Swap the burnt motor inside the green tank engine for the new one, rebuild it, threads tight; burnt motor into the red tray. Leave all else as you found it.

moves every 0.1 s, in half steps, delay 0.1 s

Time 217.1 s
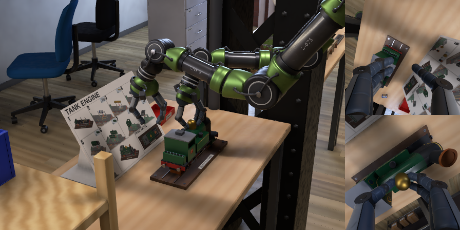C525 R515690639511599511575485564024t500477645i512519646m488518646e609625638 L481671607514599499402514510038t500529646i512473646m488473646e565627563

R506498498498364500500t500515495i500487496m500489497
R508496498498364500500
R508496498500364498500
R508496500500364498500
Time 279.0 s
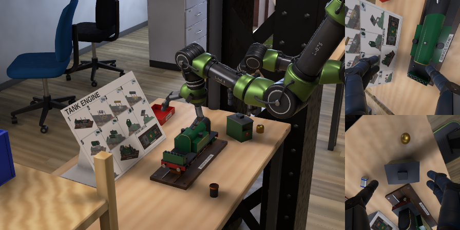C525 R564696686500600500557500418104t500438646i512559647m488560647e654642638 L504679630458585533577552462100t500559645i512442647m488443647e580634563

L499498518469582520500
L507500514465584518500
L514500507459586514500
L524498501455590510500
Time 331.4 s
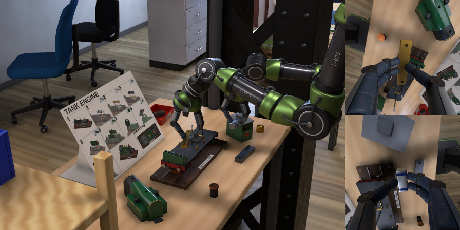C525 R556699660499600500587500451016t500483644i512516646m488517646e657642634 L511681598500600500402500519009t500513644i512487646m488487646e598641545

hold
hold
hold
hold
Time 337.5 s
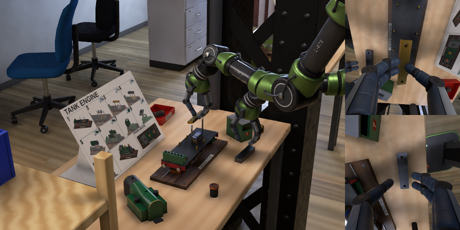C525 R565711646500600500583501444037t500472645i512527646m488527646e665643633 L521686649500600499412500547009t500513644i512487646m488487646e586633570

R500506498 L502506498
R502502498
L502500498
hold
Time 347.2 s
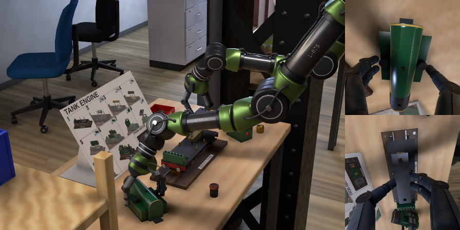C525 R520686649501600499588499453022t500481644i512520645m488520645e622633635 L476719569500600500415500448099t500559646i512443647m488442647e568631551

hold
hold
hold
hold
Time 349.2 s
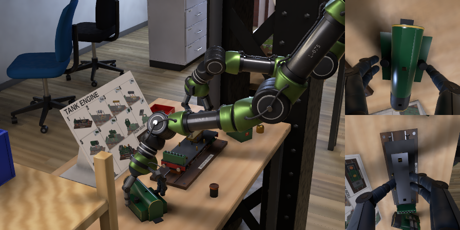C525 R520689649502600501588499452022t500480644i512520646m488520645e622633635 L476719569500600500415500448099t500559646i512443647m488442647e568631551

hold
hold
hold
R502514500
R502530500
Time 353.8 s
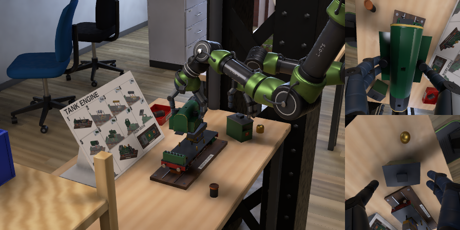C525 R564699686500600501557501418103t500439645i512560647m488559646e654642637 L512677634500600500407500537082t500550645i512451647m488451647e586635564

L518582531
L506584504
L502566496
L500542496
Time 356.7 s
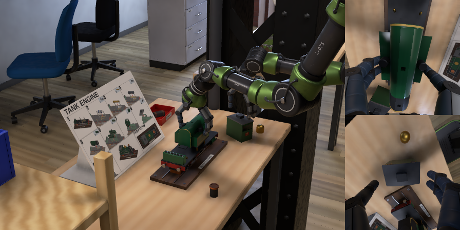C525 R564699685500600500557501418103t500439645i512560647m488559646e654642637 L517696642500600500412500547082t500550645i512451647m488451647e587634566

R502526500 L498510500t500484500i500514500m500513500
R502548500498500500500 L498516500t500487500i500511500m500511500
R500562498 L500520498t500489500i500509500m500509500
R500562498 L500518498t500491500i500508500m500508500
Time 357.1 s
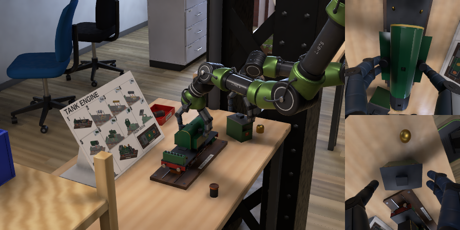C525 R564705686500600500557500418103t500439645i512560647m488559646e654642637 L517699643501600500412501547083t500550645i512450647m488451647e586634567

R502554498 L500516498t500492500i500507500m500507500
R502538498502500500500 L500514498500500500500t500493500i500507500m500506500
R502528498 L502512498i500506500
R500518498 Lt500494500m500506500
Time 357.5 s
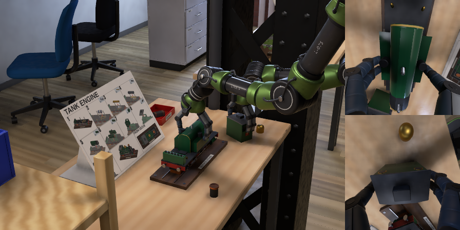C525 R564714686500600500557500418103t500439645i512560647m488559646e653642637 L517702643501600500412501547084t500551645i512450646m488450647e585633567

R502512498 Li500506500
R500506498
hold
hold
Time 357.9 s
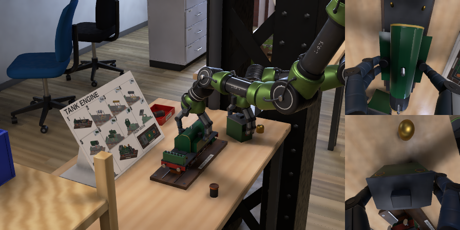C525 R564716686500600500557500418103t500439645i512560647m488559646e652642638 L517703643501600500412501547084t500551645i512450646m488450646e585633568

Lm500506500
Lt500495500
hold
hold
hold
Lt500494501m500505500
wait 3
Lt500495500
Rt500507500i500493500m500492500 Lt500497500i500503500m500503500
Rt500512500i500488500m500487500 Lt500499500i500501500m500501500
Rt500512500i500488500m500487500 L502500498t500501500i500499500m500499500
Rt500501500i500500501m500499500 Lt500503500i500498500m500497500
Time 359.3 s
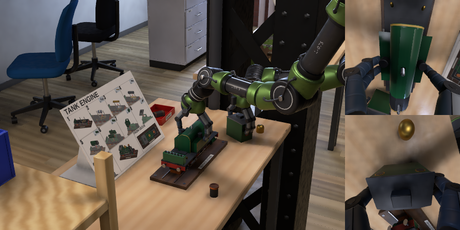C525 R564716686500600500557500418087t500447645i512552647m488551646e652642638 L517703643501600500412501547086t500552645i512449646m488449646e585633567

Rt500506501i500498501m500496501 L502498498t500504500i500496500m500496500
Rt500514501i500491501m500489501 L502496496t500506500i500494500m500494500
Rt500520500i500485500m500484501 L500488498t500505500
Rt500519499m500484500 L500470498
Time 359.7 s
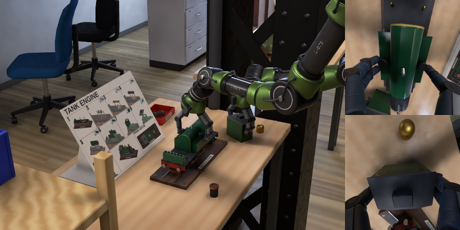C525 R564716686500600500557500418085t500449646i512551647m488551647e652642638 L517702643501600500412501547096t500557645i512444646m488444646e585633567

Rt500521498i500484499m500481499 L500444498500498500500
L502412496500494500500t500501500
R502500498 L505396490500478500500
L507400476498442498500
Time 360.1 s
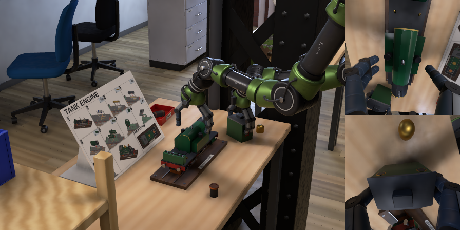C525 R564716686500600500557500418084t500449645i512551647m488551647e652642638 L517692642501600500411501545099t500559645i512442646m488442646e586634567

R502502500 L512420463498408496500
L512446455498382496500
L511466452500372496500
R502504498 L511482452498368498500
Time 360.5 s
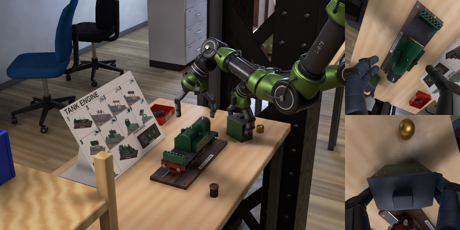C525 R564716686500600500557500418084t500449645i512551647m488551647e652642638 L519679636503600501400503493100t500559645i512442646m488442646e586634568

L508492454500368498500
R502506498 L498498462506370500500
L481502475518374505500
L454506494533380512500
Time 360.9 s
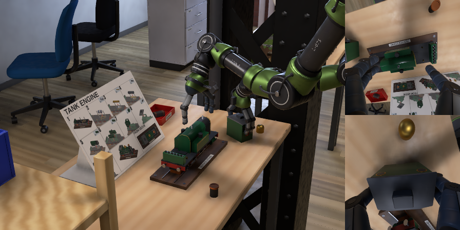C525 R564716686500600500557500418084t500450645i512551647m488551646e652642638 L519678629501600507435506424100t500559645i512442646m488442646e583631571

R502500498 L437508509545386516500
R502482498 L435506515553386515500
R500454496 L445504511556386509500
R494412492500498500500 L460500504556386501500
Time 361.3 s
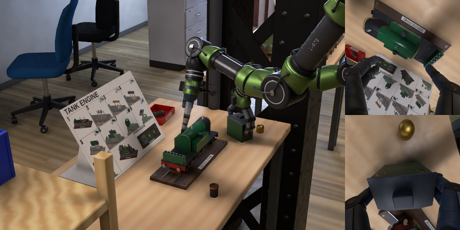C525 R564715686500600500556500417084t500449645i512551647m488551646e652642638 L509679632480594528497528404100t500559645i512442646m488442646e579630570

R487384481500496500500 L474498493550390495500
R476372467500494500500 L487496485545396486500
R462376454500492500500 L497496478541400480500
R447390439500488500500 L506498470535402474500
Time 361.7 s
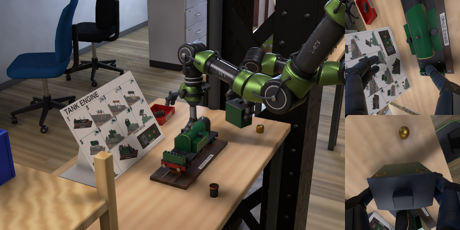C525 R561696682500600500559500419084t500449645i512551647m488551646e653642637 L504679631462586535555551434100t500559645i512442646m488442646e578632566

R434406426500484500500 L516502463530402470500
R424426414500482500500 L527500453526400463500
R417442405498482500500 L541502440520398459500
R413458399498480500500 L554502429514398455500
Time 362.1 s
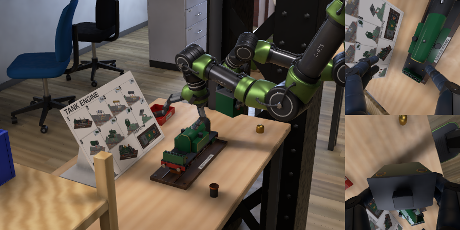C525 R549681669500600501566500425084t500449645i512551647m488551646e646641637 L506679625459587526589545488100t500559645i512442646m488442646e580634560

R413470397498480500500 L562504417507400452500
R411480395500478500500 L569504412498404454500
R411486397500480500500 L571504408490410457500
R409490397500480502500 L573506406484416461500
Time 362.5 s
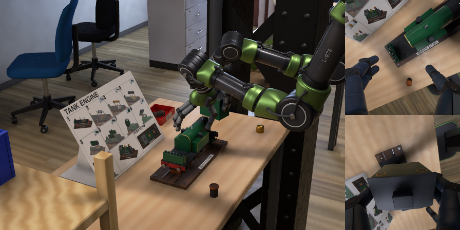C525 R534676651501600500575500433084t500449645i512551647m488551646e633638635 L517680610474596509587519545100t500559645i512442646m488442646e587638552

R411492397498480502500 L569508410484414467500
R411494397498478502500 L554514423487402477500
R413498397498478502500 L535522436491388487500
R417506403500480502500 L523536447494378496500
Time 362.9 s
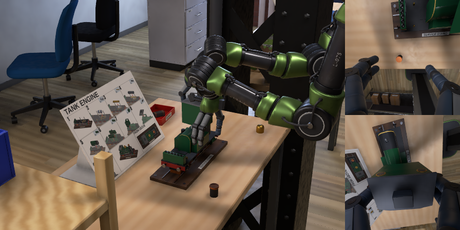C525 R517676634501600500582499443084t500449645i512551647m488551646e619632630 L528682595493599491553511584100t500559645i512442646m488442646e596641544

R428516416500484502500 L517554453496378498500
R449526439500488502500 L514578459498386500500
R470528462498492502500 L510596466498404502500
R487524485 L507606476498430502500
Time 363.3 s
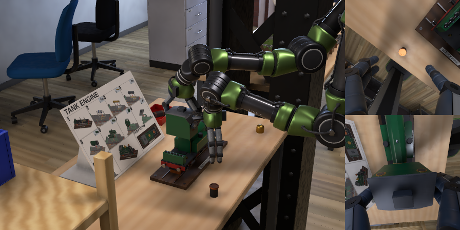C525 R505679619501600500587500451084t500449645i512551647m488551646e607623624 L531692586503599487485513598100t500559645i512442646m488442646e607643538

R498516496 L507596486498456502500
L506562492
L504528498500492502500
hold
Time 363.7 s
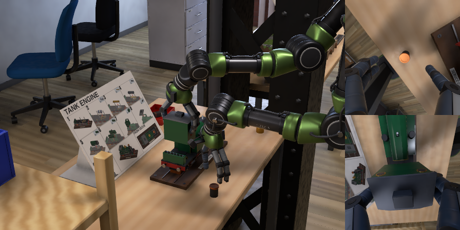C525 R504682618500600500588500452084t500449645i512551647m488551646e605622623 L531707584507599487460514591100t500559645i512442646m488442646e612643535

L502500500500500502500
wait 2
R502498502
R504498504 L502500502
hold
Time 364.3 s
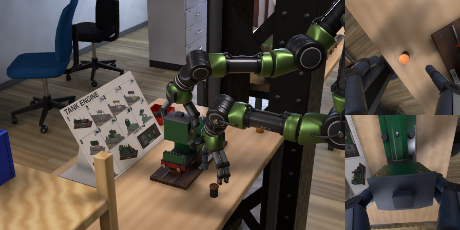C525 R504682618500600500588500452084t500449645i512551647m488551646e605622623 L531707583506599488460514590100t500559645i512442646m488442646e612643535

hold
hold
R504498502 L502514500
L502530500500498500500
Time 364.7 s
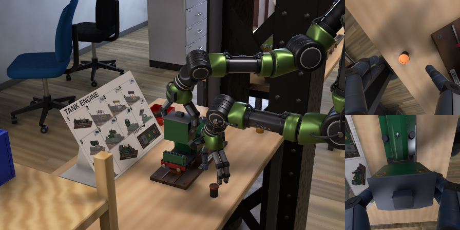C525 R504682618500600500588500452084t500449645i512551647m488551646e605622624 L531708584506599487460514591100t500559645i512442646m488442646e612643535

L502532500
R502498500 L502524500
L502512500
L504506500
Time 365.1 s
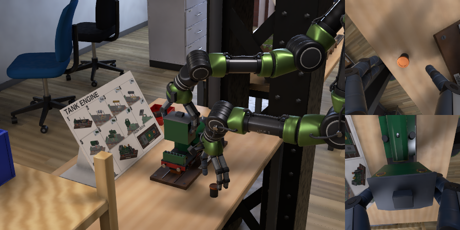C525 R504682619500600500588500452084t500449645i512551647m488551646e605622624 L531713584506599487459514590100t500559645i512442646m488442646e611643535

hold
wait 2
R504504502500498500500t500519499m500482499 L502500502t500491500i500510500m500510500
R504512500 L504504502t500488500i500513500m500513500
R504528500t500518499i500485500m500483499 L504508502500500502500t500488500i500513500m500513500
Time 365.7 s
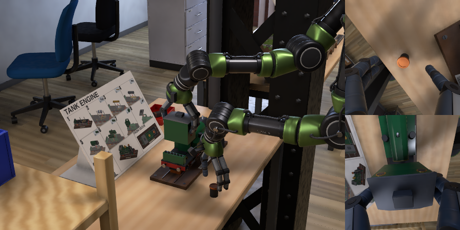C525 R504683619500600500588500453084t500449645i512551647m488551646e605622624 L531713584506599488459514590096t500557645i512444646m488444646e611643535

R502544500m500484500 L504510502t500488500i500513500m500513500
R504554502t500517500 L504514500t500488500i500513500m500513500
R504556504i500486500 L504516500t500488500i500512500m500512500
R504546504500500500500 L504518500t500488500i500512500m500512500
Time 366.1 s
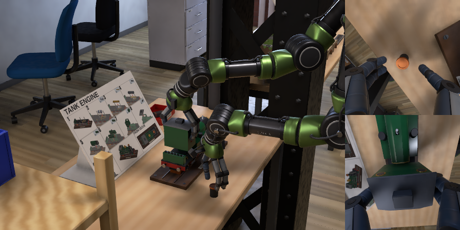C525 R504690619500600500588499453084t500449645i512551647m488551646e604622624 L531715584505599487459514590064t500542645i512461646m488461646e611643535

R504534504 L502516502t500498500i500501500m500501500
R504524502 L502516500t500493499i500505500m500505500
R504518502 L502512500t500498500i500500501m500501500
R504514500 L502510500t500493499i500505500m500505500
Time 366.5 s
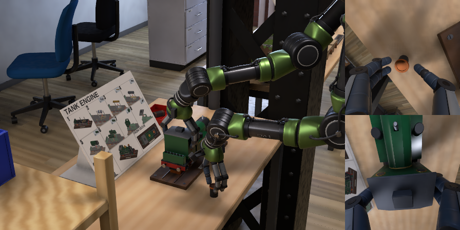C525 R504697619501600500588499453084t500449645i512551647m488551646e603620624 L531719584506599487459514590047t500533645i512469646m488469646e611643536

R504512500 L504510500t500498500i500503500m500502500
L504508500t500496499i500504499m500503500
L504508500t500490497i500508498m500508498
L502506502t500498500i500502500m500502500
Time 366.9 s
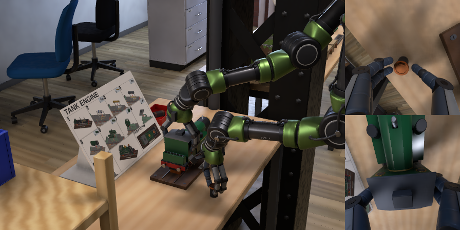C525 R504700619501600500588499453084t500449645i512550647m488550646e602620623 L531721584505599488459514590038t500528645i512473646m488472646e610643536

Lt500503502i500498501m500499501
L502504500t500506502
hold
L502504500i500499500m500499500
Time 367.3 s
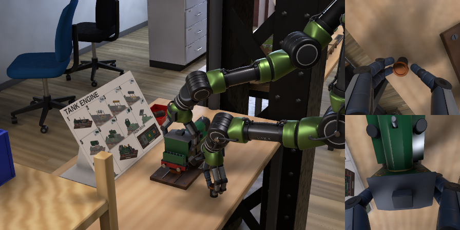C525 R504700619501600500588499453084t500449645i512550647m488550646e602620623 L531722584505599488459514590036t500527645i512474647m488474647e610643536

hold
hold
hold
Rt500513500i500490500m500489500 Lt500496500i500504500m500504500
Rt500504500i500497500m500496500 Lt500488500i500512500m500512500
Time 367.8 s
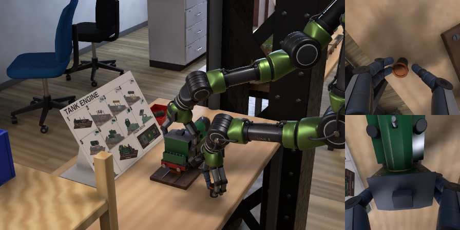C525 R504700619501600500588499453084t500449645i512550647m488550646e602620623 L531723584505599488459514590038t500528645i512473647m488473647e610643536

R504496500t500499500i500501500m500501500 L504500500t500488500i500512500m500512500
Rt500498500i500502500m500502500 Li500508500m500508500
R502494500t500497500i500503500m500503500 L502502500t500497499i500503499m500503499
R502490500t500497500i500505500m500504500 L502502500t500492496i500507497m500507497
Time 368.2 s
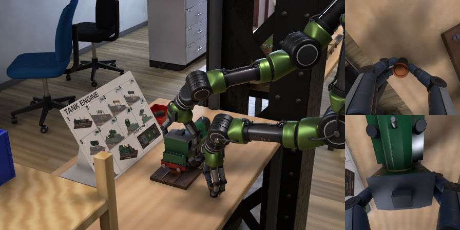C525 R505700619501600500588499453089t500446645i512552647m488552646e602620623 L531723584505599488459514590020t500519646i512482647m488482647e610643536

R502472500t500492500i500507500m500508500 L502504500t500486493i500511495m500511495
R504450502t500494500i500506500 L502500500
R504416502 L504484500t500485494i500512496m500512496
R508394506 L504460502t500486495
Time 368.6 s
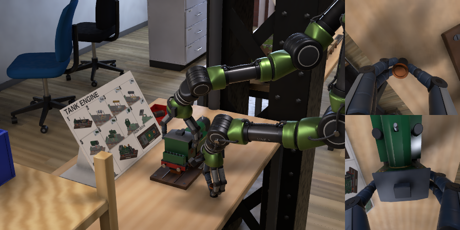C525 R504694619500600500588499453102t500439645i512559647m488559647e603621624 L531723584505599488459514590017t500517644i512483646m488483646e610643536

R531398528500506498500 L501426510
R561422555498514496500 L501398518
R588460579498520496500 L500384536
R599488591498522496500 L499382554
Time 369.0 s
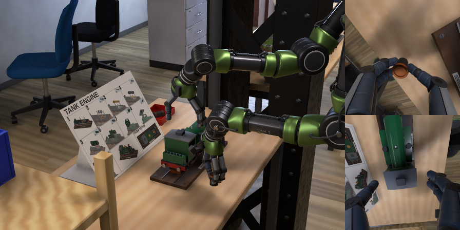C525 R510678625501600499586499449103t500439645i512559647m488560647e609625626 L531710586505599488459513590017t500517644i512483646m488483646e611643535

R603510598498524496500 L496394576
R603520598496524494500 L495406594
R601526596496524494500 L494426608
R599528595498524496500 L492440618
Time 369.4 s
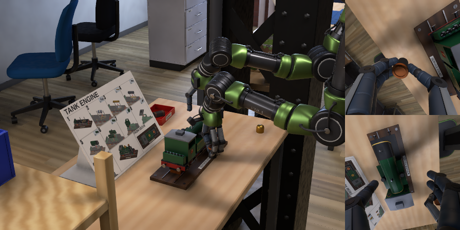C525 R528679641503600497578496438103t500439645i512559647m488560647e624634632 L530692599505599487459514590017t500517644i512483646m488483646e606642539

R601530594498524496500 L491456624
R601530594498524496500 L493466628
R601530594498524496500 L493474630
R601530594498524496500 L493480630
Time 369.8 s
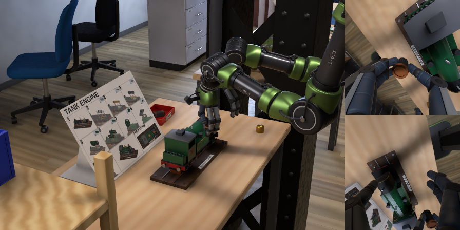C525 R545685658504600495568493427103t500439645i512559647m488560647e638639636 L529685621505599487459514590017t500517644i512483646m488483646e595640550

R599530593498524496500 L491484630
R599530591496524496500 L491486630
R599534591496522496500 L491490624
R597540589498522498500 L492494614
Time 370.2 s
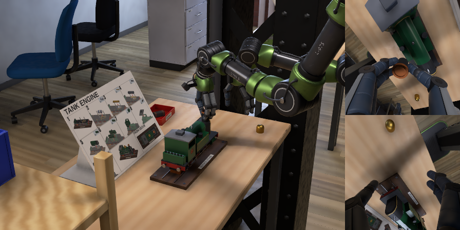C525 R562690674505599491556490418103t500439645i512559647m488560647e650642637 L527683644506599487459514590017t500517644i512483646m488483646e586634566

R595548587498522498500 L495502590
R592556583498522498500 L497508562
R582568574498520498500 L498512532
R569576560498516498500 L499512512
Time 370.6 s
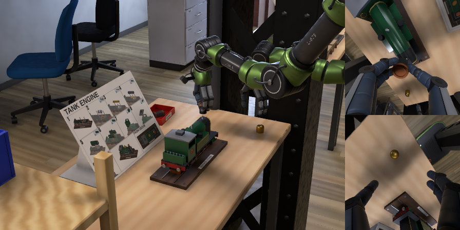C525 R578699690505599488545487412103t500439645i512559647m488560647e657642636 L526683659506599487459514590017t500517644i512483646m488483646e580626579

R546572541500510498500 L502510500
R525560521
R510540507502502500500 L500502496
R504526500502502500500 L500500498500498500500
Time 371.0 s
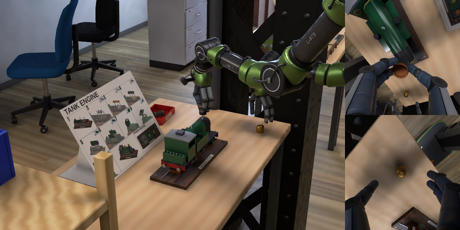C525 R586711697506599487539486409103t500439645i512559647m488560647e659642636 L526685660505599487459514590017t500517644i512483646m488483646e580625580

R502512498
R502506498
hold
hold
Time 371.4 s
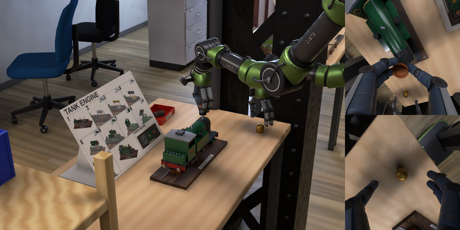C525 R586714697505599487539486409103t500439645i512559647m488560647e659642636 L526685660506599487458514590017t500517644i512483646m488483646e579625580

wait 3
R500498496 L500498494
R498498494
L500498494
hold
